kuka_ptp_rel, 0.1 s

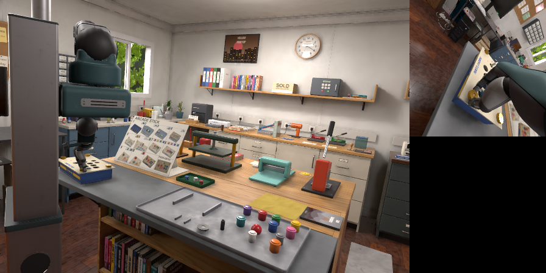R joints -82 69 127 -56 -16, 107 389 75, 18 5 -98, -9 100 3, 7, tips 12 30 124, 17 61 125, 7 44 69. Torso joints 860. Base. Camera -138 -836 452, 58 80 -16, 82 -57 9

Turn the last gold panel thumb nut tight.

PTP_REL {A1 0.24, A2 -0.13, A3 -0.07, A4 0.56, A5 2.50}
GRIP(0.0)
SET_middle({middle_x 0.0, middle_y 0.1, middle_z -1.4})
